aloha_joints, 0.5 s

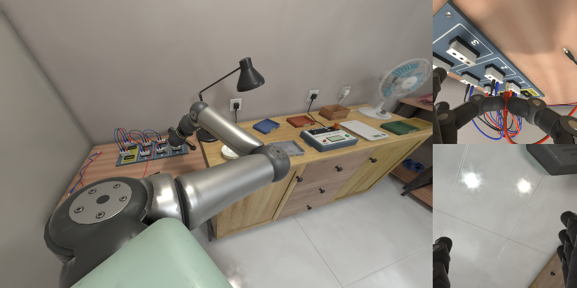R joints -8 107 -8 135 -67 1 45, 323 -413 -6, 0 0 -100, 0 100 0, 126, tips 0 -75 145, 23 74 147, 0 74 147, -23 74 147. L joints 79 -19 78 118 62 2 -163, 343 623 94, -20 63 -75, -92 -39 -7, 1, tips 0 12 129, 23 -76 146, 0 -7 132, -23 -77 145. Torso joints 602. Base. Head 45 38. Camera 115 58 551, 55 56 -62, 71 -71 0
[1.386, -0.327, 1.360, 2.055, 1.077, 0.043, -2.849, 0.01, 0.000, 0.012, 0.129, 0.023, -0.076, 0.146, 0.000, -0.007, 0.132, -0.023, -0.077, 0.145, -0.148, 1.865, -0.138, 2.352, -1.161, 0.009, 0.785, 1.00, 0.000, -0.075, 0.145, 0.023, 0.074, 0.147, 0.000, 0.074, 0.147, -0.023, 0.074, 0.147, 0.602, 0.000, 0.000, 0.000, 0.786, 0.664]

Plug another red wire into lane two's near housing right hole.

[1.346, -0.113, 1.425, 1.842, 1.014, -0.053, -2.889, 0.00, 0.000, -0.002, 0.119, 0.023, -0.077, 0.146, 0.000, 0.016, 0.114, -0.023, -0.077, 0.145, -0.155, 1.861, -0.137, 2.349, -1.159, 0.003, 0.782, 1.00, 0.000, -0.075, 0.145, 0.023, 0.074, 0.147, 0.000, 0.074, 0.147, -0.023, 0.074, 0.147, 0.604, 0.000, 0.000, 0.000, 0.786, 0.664]
